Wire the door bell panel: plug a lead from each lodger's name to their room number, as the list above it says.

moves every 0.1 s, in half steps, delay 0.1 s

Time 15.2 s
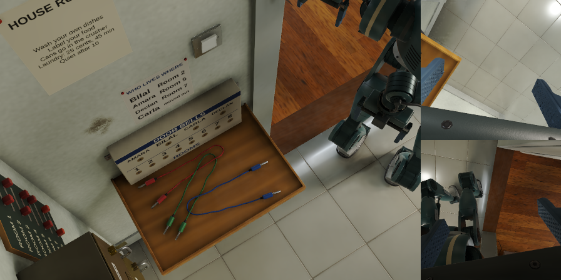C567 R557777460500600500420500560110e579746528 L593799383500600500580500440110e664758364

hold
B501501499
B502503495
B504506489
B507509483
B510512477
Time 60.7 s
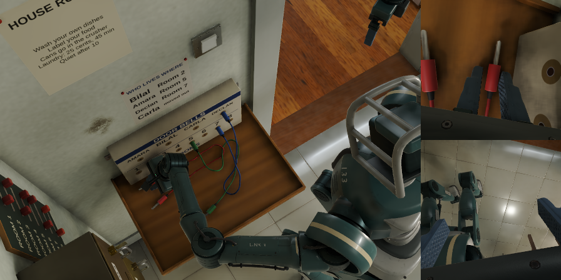C567 R596777448500600500557500582110e665746428 L426880373454589497455480587022e480811309

L506502487483500491500
L503500492491498495500
hold
L500498502498500500500
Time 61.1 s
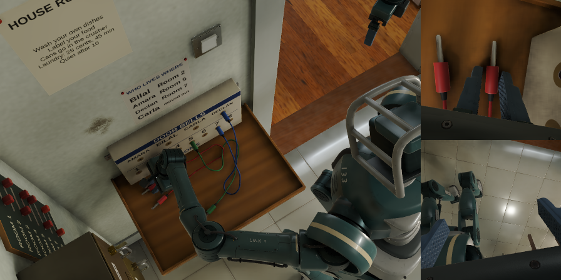C567 R596777448500600500557500582110e665746428 L427881372458590489454489588022e480811311

hold
hold
L498500500500500500478
hold
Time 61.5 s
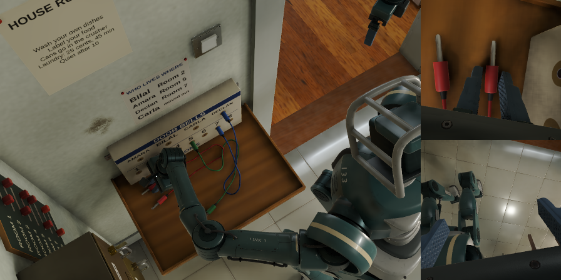C567 R596777448500600500557500582110e665746428 L427881372458590489454490588019e480811312

hold
hold
L500500500
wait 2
L503486494500504500500
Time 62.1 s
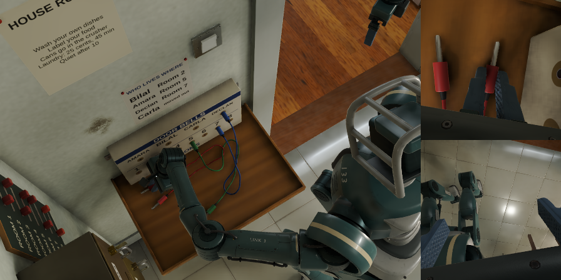C567 R596777448500600500557500582110e665746428 L427881372458590489454490588013e480811312

L510466489500510500500
L521438483498524500500
L531418483498538498500e494448434
L538416490496550497500e500450433
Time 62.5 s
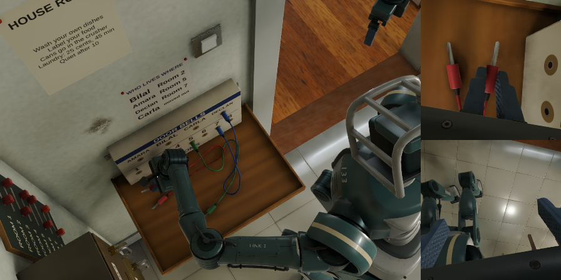C567 R596777448500600500557500582110e665746428 L431868369456590496470490595013e479804302

L543428499496554497500
L543442509496556499500
L542450517496556499500
L541460521494558499500
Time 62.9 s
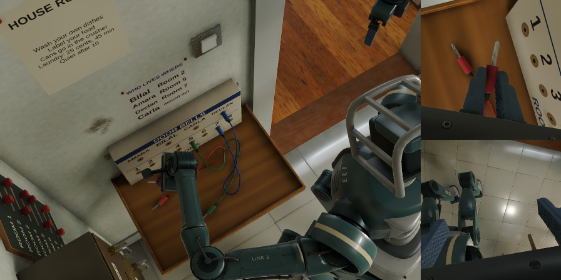C567 R596777448500600500557500582110e665746428 L440855370458590511510493599013e480798292

L539466522496558499500
L537470524496556499500
L534472526496556501500
L532476527498558502500
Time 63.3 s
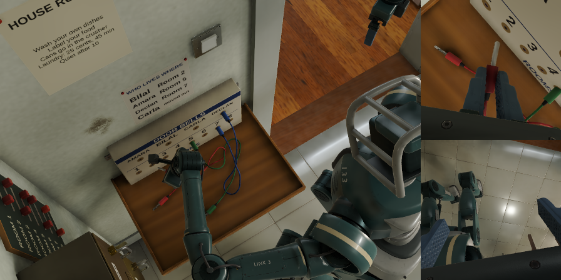C567 R596777448500600500557500582110e665746428 L448848375465590524550497586013e481796288

L528478529498556502500e503488496
L520484529498554502500
L511488532498550502500
L504496525498538502500
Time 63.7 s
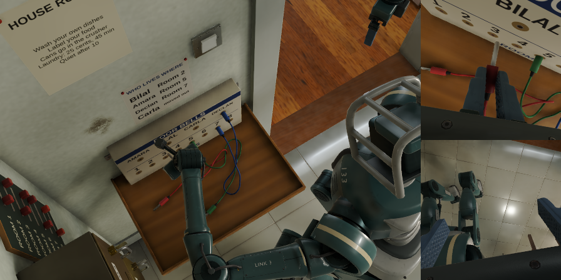C567 R596777448500600500557500582110e665747428 L452844382475590535580499560013e481795289

L499500518500526502500
L498502510
L500500502500504500500
L500500500
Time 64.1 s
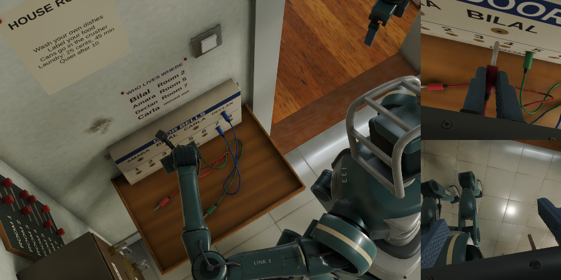C567 R596777448500600500557500582110e665747428 L452844384478590538586500551013e480795290

hold
hold
L497500504
L495500509
L492498511498500500500
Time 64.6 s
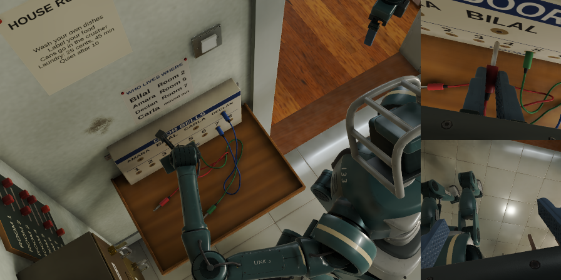C567 R596777448500600500557500582110e665747428 L452844385479590537586500550013e480795291

L492498511
L492498513
L492500513
L491500517
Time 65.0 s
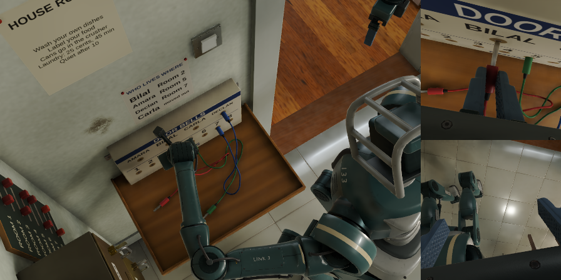C567 R596777448500600500557500582110e665747428 L450844387479591537586500550013e480795294

L489500521
L486498524
L483498530
L481500531
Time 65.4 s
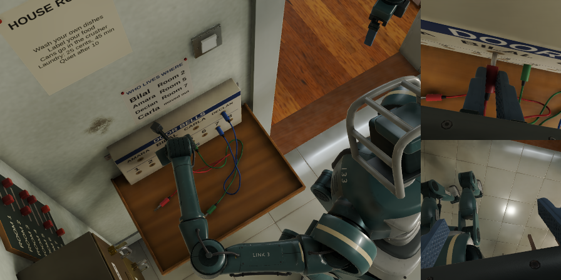C567 R596777447500600500557500582110e665747428 L448844391479591536586500550013e479795300

L481498533
L483498530
L486498526
hold
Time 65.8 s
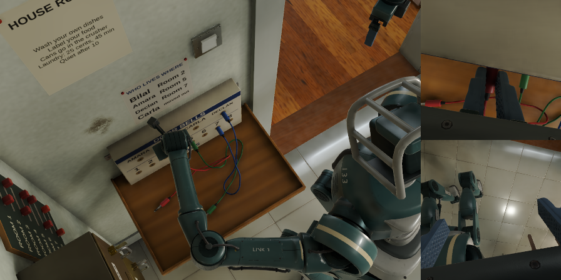C567 R597777447500600501557499582110e665747428 L446845393480592534586500550013e479796303

L484498526507502505500
hold
hold
L491498517
L495498507
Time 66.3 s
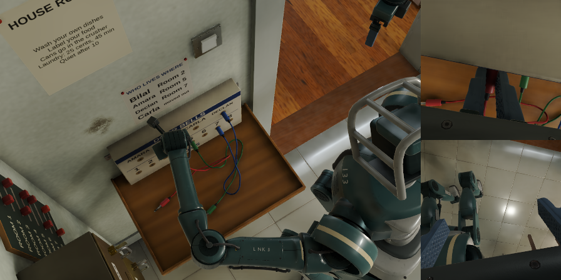C567 R597777447500600501557499582110e665747428 L446845393481592534587500550013e479796303

L499498504
L502496500
L502496500
hold
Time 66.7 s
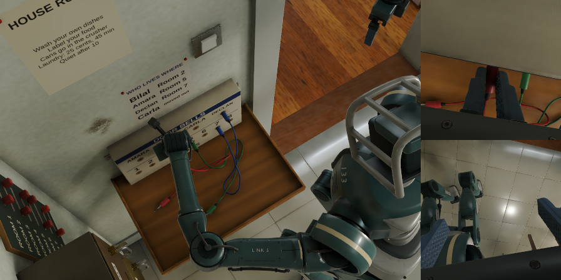C567 R596777448500600500557500582110e665747428 L446845393479591536587500550013e479796302

hold
L500496502502500500519
L500496502
hold
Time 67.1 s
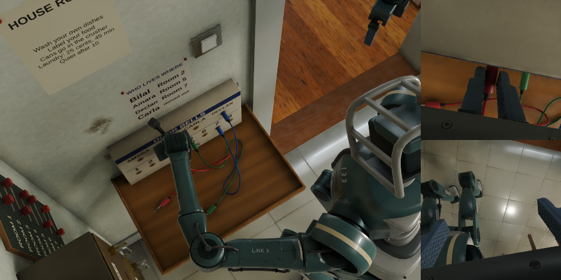C567 R596777448500600500557500582110e665747428 L446844393479591536587500550025e479796302

L500502500
hold
hold
hold
hold
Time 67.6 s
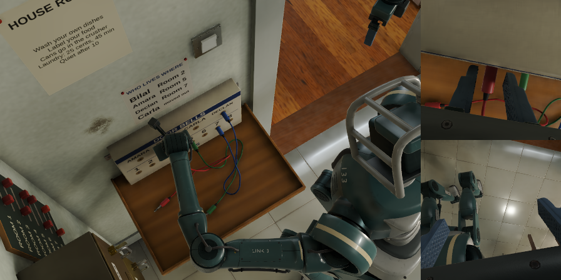C567 R596777448500600500557500582110e665747428 L446844393479591537587500550032e479796301

L506492487502494500500
L513484470502484500500
L518478450504468503500
L520478438506456503500
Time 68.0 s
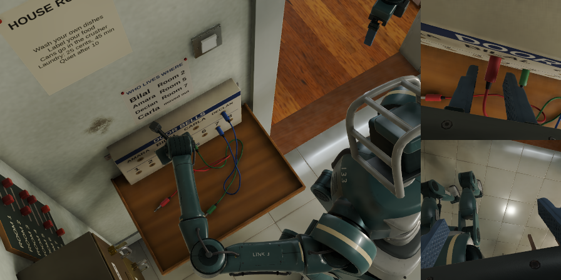C567 R596777448500600500557500582110e665747428 L449841388474590535580500560032e480794295

L514486435508448503500
L507496440507444505494e508486461
L504506446505442505500
L500510449505442505500
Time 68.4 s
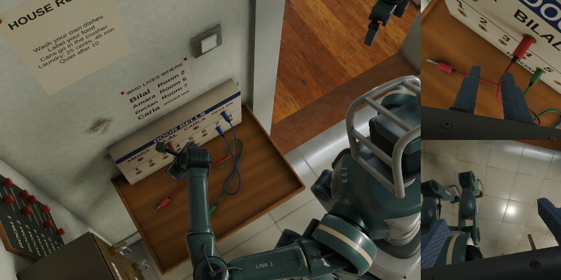C567 R596777448500600500557500582110e665746428 L451840375458587526550498586026e482792286

L497518453505442505500
L495520457505442507500
L494522459503442507500
L494526461503442509500
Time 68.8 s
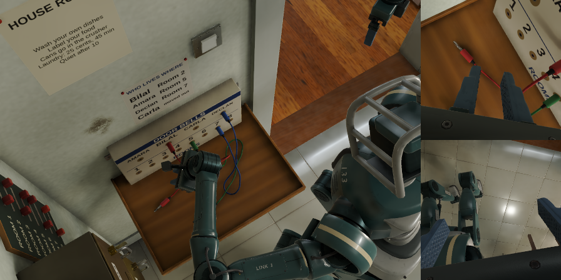C567 R596777448500600500557500582110e665746428 L450844365447584509510496599026e482793285

L493532465501442508500
L495536469501444508500e493508531
L494540473501444508500
L493546479501444508500
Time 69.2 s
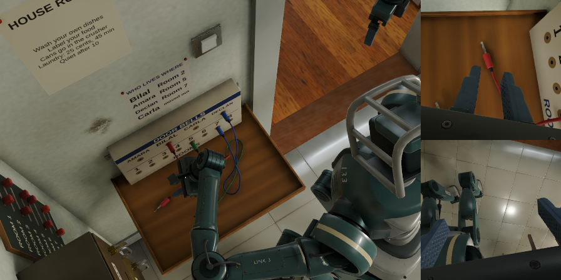C567 R596777448500600500557500582110e665746428 L449851359443581489474495596026e480795290

L494554489499444508500
L494558497499448508500
L495550503499462506500
L497536506499476504500
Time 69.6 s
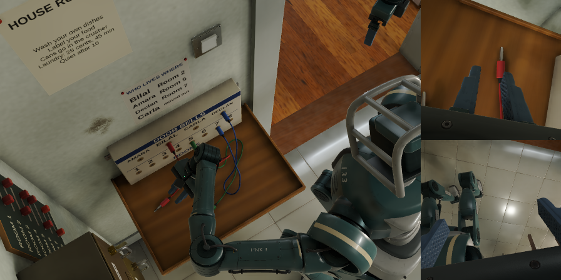C567 R596777448500600500557500582110e665746428 L448862357448578467439493579026e479801301

L499518504500488502500
hold
hold
L488504500
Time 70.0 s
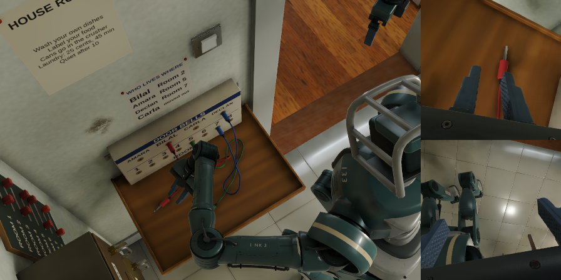C567 R596777448500600500557500582110e665746428 L448866357450578462433493574026e479804306

L476510500
L462526500
L455542501498502500500
L463554502
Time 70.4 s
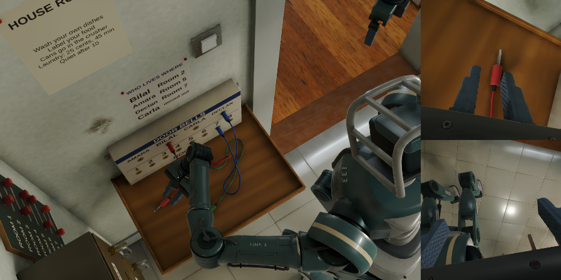C567 R596777448500600500557500582110e665746428 L440871357450578462434493574026e479807307

L475554504
L487542504
L495526503
L500512500
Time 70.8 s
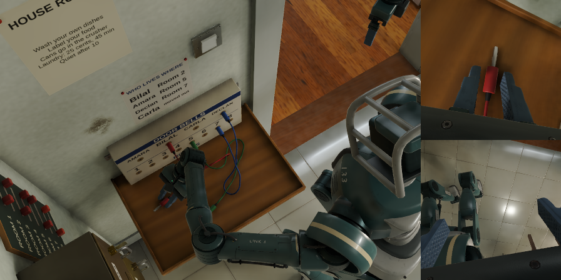C567 R596777448500600500557500582110e665746428 L437879358449577462434494575026e480811310

hold
hold
L500500500500500500474
hold
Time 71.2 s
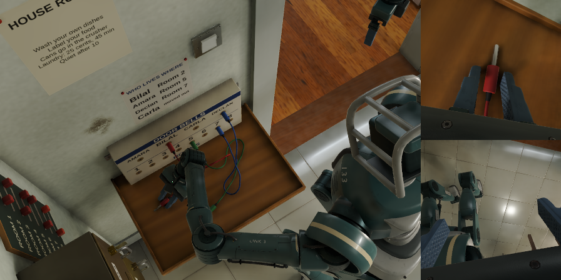C567 R596777448500600500557500582110e665746428 L437880358449577462434493575026e480812310

hold
hold
hold
hold
L500486502500506498500e499484496
